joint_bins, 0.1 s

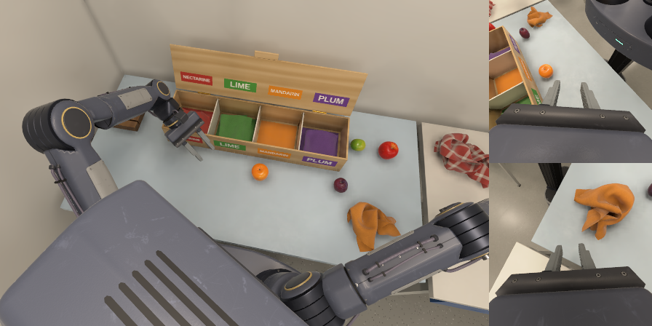R joints 46 51 -18 53 5 91 3, 335 -583 87, -26 44 -86, 86 50 -1, 32. L joints 14 38 7 91 16 74 41, 433 146 187, -32 -65 -68, -82 56 -15, 40. Torso joints 567. Base. Camera 37 -58 1003, 42 8 -90, 19 -98 0

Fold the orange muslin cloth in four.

129 131 128 126 132 132 137 73 137 127 129 135 138 128 123 93 128 128 128 128
